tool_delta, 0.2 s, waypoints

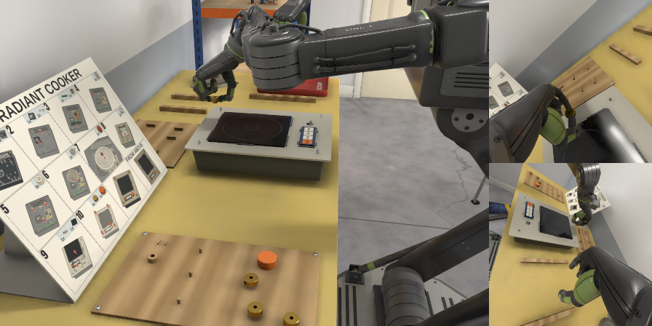R 135 308 1286, 0 100 0, -68 0 -73, 32, tips 15 14 125, 15 79 126, 6 44 75, -10 40 67, -22 39 60. L -75 389 1036, 0 100 -1, 99 0 -15, 8, tips 18 -31 106, 18 -62 108, 6 -45 63, -10 -42 56, -22 -41 51. Base. Camera 506, 0 47 88, 100 0 0

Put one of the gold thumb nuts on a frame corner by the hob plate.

R500500500500500500499t501500500m500500500r500500500l500500500 L550494494501500496492t499498498i501507497m500501500r499500500l501501500 B500500500
